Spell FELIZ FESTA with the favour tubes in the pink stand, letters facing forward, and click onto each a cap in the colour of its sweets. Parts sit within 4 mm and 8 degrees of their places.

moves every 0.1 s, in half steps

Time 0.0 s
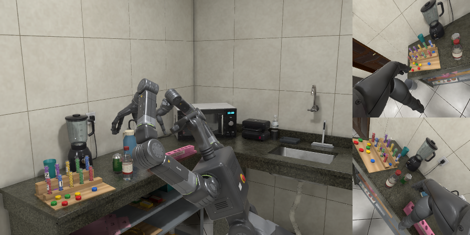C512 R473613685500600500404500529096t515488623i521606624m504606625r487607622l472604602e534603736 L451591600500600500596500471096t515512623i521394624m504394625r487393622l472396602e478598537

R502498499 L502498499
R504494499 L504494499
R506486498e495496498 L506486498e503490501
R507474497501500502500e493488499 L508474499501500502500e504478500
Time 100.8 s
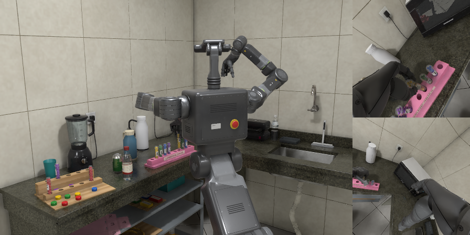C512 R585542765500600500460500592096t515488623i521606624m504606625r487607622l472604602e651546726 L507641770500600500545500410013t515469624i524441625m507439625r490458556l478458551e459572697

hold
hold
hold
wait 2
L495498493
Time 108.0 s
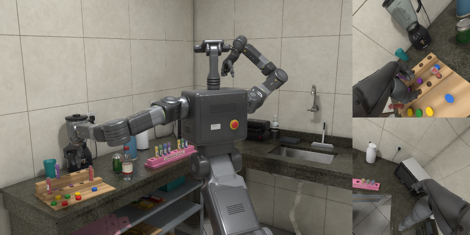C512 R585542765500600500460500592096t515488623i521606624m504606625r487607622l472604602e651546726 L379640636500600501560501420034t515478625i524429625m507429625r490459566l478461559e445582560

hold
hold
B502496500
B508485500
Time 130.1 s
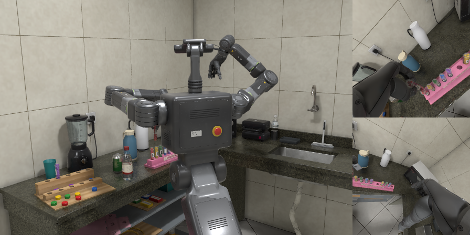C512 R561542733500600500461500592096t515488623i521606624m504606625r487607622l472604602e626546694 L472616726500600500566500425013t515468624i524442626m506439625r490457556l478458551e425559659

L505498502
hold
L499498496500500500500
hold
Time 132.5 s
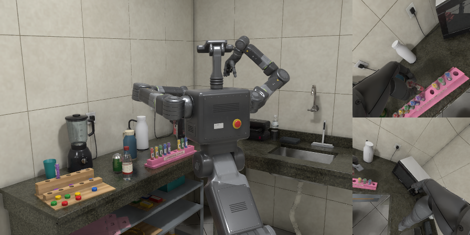C512 R589542770500600499460501592096t515488623i521606624m504606625r487607622l472604602e654546730 L501616763500600500567500425013t514469625i524443626m506439625r490457556l478458551e455559696

hold
hold
L499514496
L496532495
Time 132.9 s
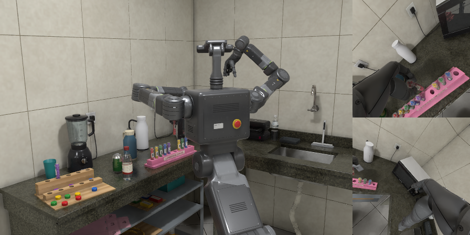C512 R589542769500600500460500592096t515488623i521606624m504606625r487607622l472604602e654546730 L501618763500600500567500425013t514469625i524443626m506439625r490457556l478458551e454559696

L495554493
L496566495
L498578494e505540507
L499582498e510540509
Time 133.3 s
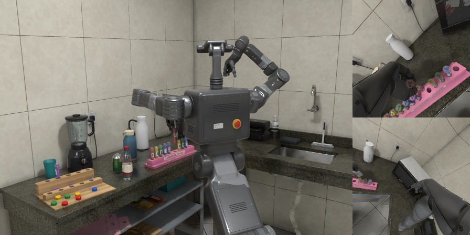C512 R589542769500600500460500592096t515488623i521606624m504606625r487607622l472604602e654546730 L500632762500600500567500426013t514469625i524443626m506439625r490457556l478458551e454567696

L499580498
L499574498t503487496m499504499
L499558496
L499546496
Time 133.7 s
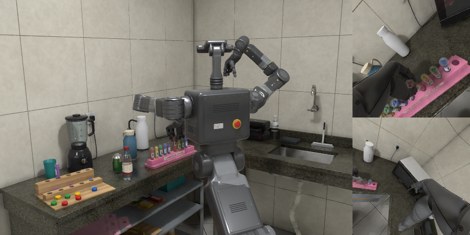C512 R589542769500600500460500592096t515488623i521606624m504606625r487607622l472604602e654546730 L500646762500600500567500426013t515469625i524442626m505439625r490457556l478458551e455575697

L499536496
L499530498
L499518498
hold
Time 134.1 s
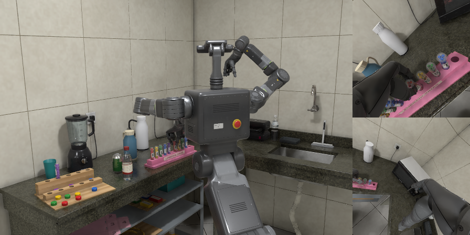C512 R589542769500600500460500592096t515488623i521606624m504606625r487607622l472604602e654546730 L500651763500600500567500426013t515469625i524442626m505439625r490457556l478458551e456579697

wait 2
Lt501494498i499505498m500502499
L497502497t499500500i500501500m500501500
Lt500501500i500499500m500499500
L499502496t500501500i500498500m500498500
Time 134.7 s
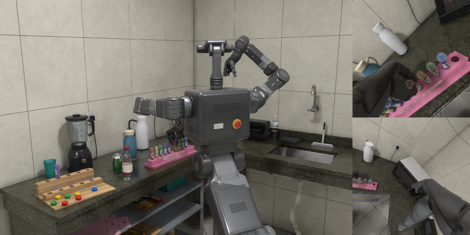C512 R589542769500600500460500592096t515488623i521606624m504606625r487607622l472604602e654546730 L500652762500600500567500426015t515470625i524442626m505439625r490457556l478458551e456579697

Lt500501500i500497500m500497500
L499494498t500502500i500497500m500497500
L499476498t500507500i499489500m500492500r500500503l500501503e501482502
L499456496i499489500m500492500r500501503e496470500
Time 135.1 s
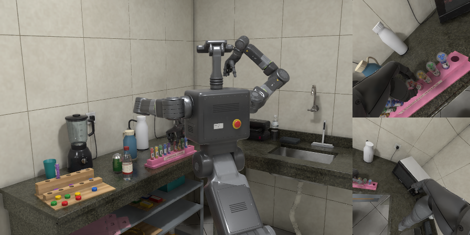C512 R589542769500600500460500592096t515488623i521606624m504606625r487607622l472604602e654546730 L500650762500600500567500425023t515473625i524436626m505434625r490458556l478459551e456578697

L493434492m501495500r500502507l501502506e487458494
L483422483500502500500r500501504
L455424462500504500500l500500503
L423438438500508500500i500501499r500500502l500500502
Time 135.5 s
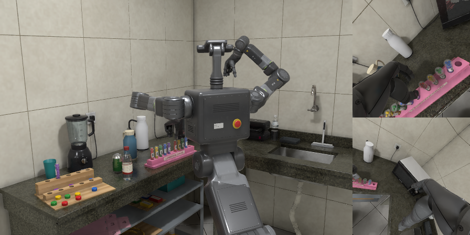C512 R589542769500600500460500592096t515488623i521606624m504606625r487607622l472604602e654546730 L496637759500600500566500425034t514478625i523428626m506429625r490459562l478461557e450570694

L401452421500510500500e407464412
L395462415500510500500r500500502l501501502e404470394
L394474413500510500500r500500502l501500501e412476382
L394482413500510500500l501500501
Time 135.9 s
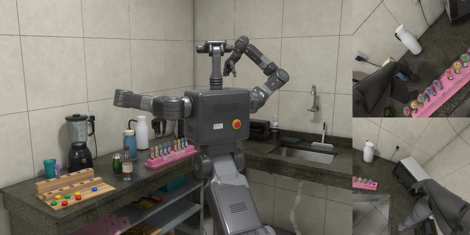C512 R589542769500600500460500592096t515488623i521606624m504606625r487607622l472604602e654546730 L476629743500600501560501420034t514478625i523429625m506429625r490459565l479461559e431564673

L394484413500512500500
L393490411498512501500r500501501
L391490410498510501500
L393494411500510500500
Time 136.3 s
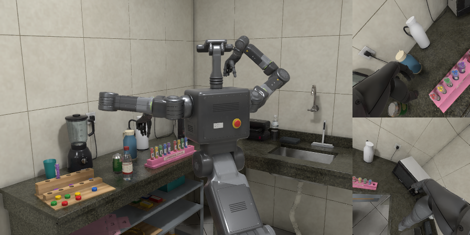C512 R589542769500600500460500592096t515488623i521606624m504606625r487607622l472604602e655546730 L454627726500600500554501416034t514478625i523429625m506429625r490460566l479461559e419565643

L394496413500510500500
L391496412500510500500
L391496412500510500500
L391498412500510500500
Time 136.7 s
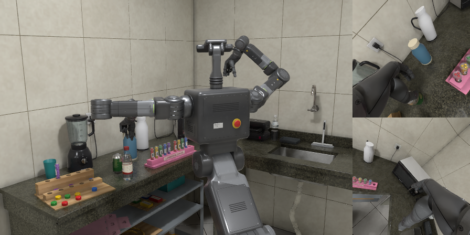C512 R589542769500600500460500592096t515488623i521606624m504606625r487607622l472604602e655546730 L433626709500600501548501412034t514478625i523429625m506429625r490460566l479461559e419569612

L391498412498510501500e536524380
L390498415498510501500e541526397
L392500414500512500500e542526416
L393500416500512500500e538524429
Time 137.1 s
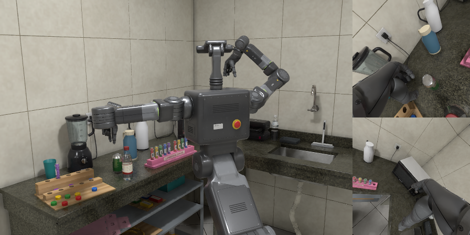C512 R589542768500600500460500592096t515488623i521606624m504606625r487607622l472604602e654546730 L411626691500600500541500409034t514478625i523429625m506429625r490460566l479461559e426574590

L393502416500512500500e532518446
L393504416498512501500e524512462
L392504414499512503500e519512473
L392504414499510503500e511510485
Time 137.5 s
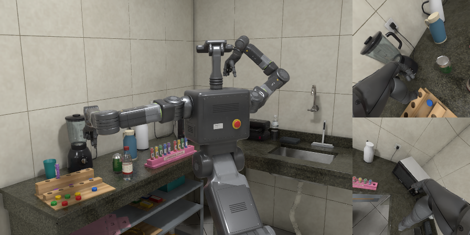C512 R589542768500600500460500592096t515488623i521606624m504606625r487607622l472604602e654546730 L392627676501600501535500406034t514478625i523429625m506429625r490460566l479461559e432577582

L393504416499510503500e500506500
L393508416498512501500e494504511
L396510417500512500500
L396514419500512500500
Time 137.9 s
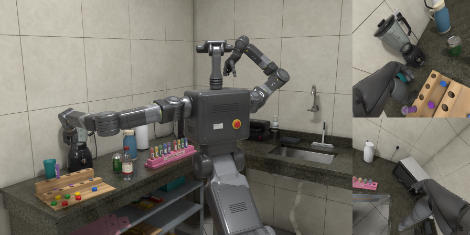C512 R589542768500600500460500592096t515488623i521606624m504606625r487607622l472604602e654546730 L368629656501600501527501404034t514478625i523429625m506429625r490460566l479461559e431578583

L409518429499510503500
L425520442499508503500
L449522460
L469520476499502503500
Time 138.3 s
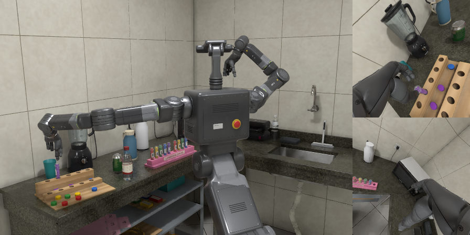C512 R589542768500600500460500592096t515488623i521606624m504606625r487607622l472604602e654546730 L352633644501600501522501402034t514478625i523429625m506429625r490460566l479461559e425574593

L487512490
L497504497
hold
hold
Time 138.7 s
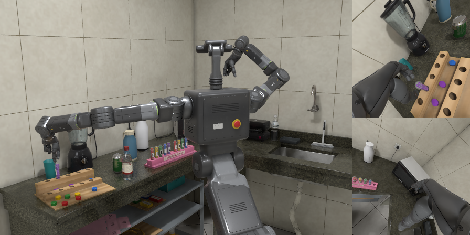C512 R589542768500600500460500592096t515488623i521606624m504606625r487607622l472604602e654546730 L350635642500600501521501402034t514478625i523429625m506429625r490460566l479461559e424574595

hold
L504510505497500499500
L507524508
L505536507
L501540504
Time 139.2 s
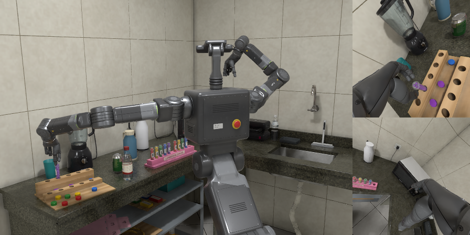C512 R589542768500600500460500592096t515488623i521606624m504606625r487607622l472604602e654546730 L351639643500600500521500402034t514478625i523429625m506429625r490460566l479461559e424574596

L501538502
L503532501
L503518501
hold
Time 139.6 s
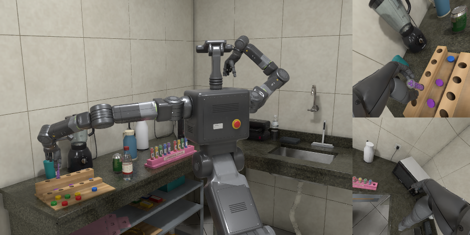C512 R589542768500600500460500592096t515488623i521606624m504606625r487607622l472604602e654546730 L351646643500600500521500402034t514478625i523429625m506429625r490460566l479461559e423573599

hold
hold
L501498502t501494500i500504500m500505500
hold
Lt500494500i500504500m500505500
